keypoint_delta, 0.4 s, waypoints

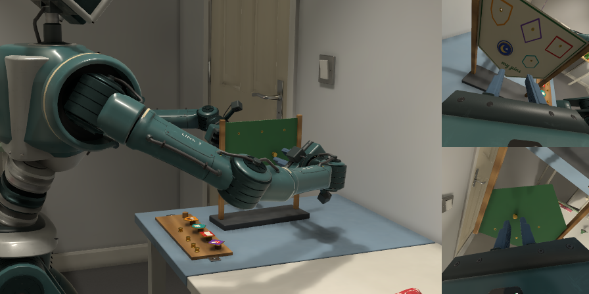R 159 348 1597, -44 1 90, -68 65 -34, 21. L 65 361 1683, 47 33 -82, -81 -21 -54, 44. Base. Camera 522, 0 20 98, 100 -1 0

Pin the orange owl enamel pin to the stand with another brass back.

R501501499501499500501499500 L450478462498562527470584549 B500500500
